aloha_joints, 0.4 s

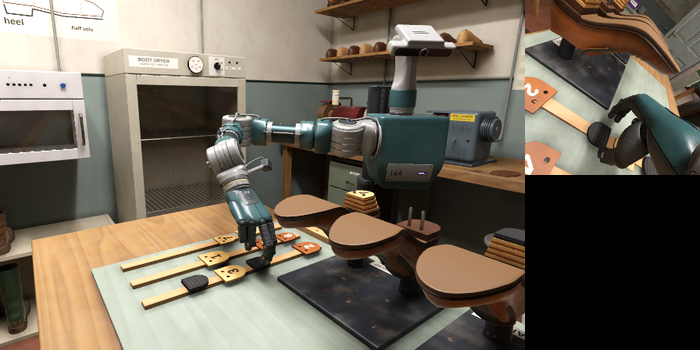R joints 75 101 -79 106 115 -54 -40, 416 -424 875, 2 1 -100, 80 59 2, 53, tips 15 13 125, 23 80 126, 6 81 125, -10 40 66, -22 39 59. Torso joints 582. Base. Camera 1098 -396 1208, -97 -3 -23, -3 100 1
[1.305, 1.763, -1.386, 1.843, 2.004, -0.935, -0.705, 0.55, 0.015, 0.013, 0.125, 0.023, 0.080, 0.126, 0.006, 0.081, 0.125, -0.010, 0.040, 0.066, -0.022, 0.039, 0.059, 0.582, 0.000, 0.000, 0.000]

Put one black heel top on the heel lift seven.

[1.283, 1.755, -1.420, 1.836, 2.009, -0.885, -0.733, 0.55, 0.014, 0.012, 0.125, 0.023, 0.080, 0.126, 0.006, 0.080, 0.125, -0.010, 0.040, 0.065, -0.021, 0.039, 0.059, 0.582, 0.000, 0.000, 0.000]
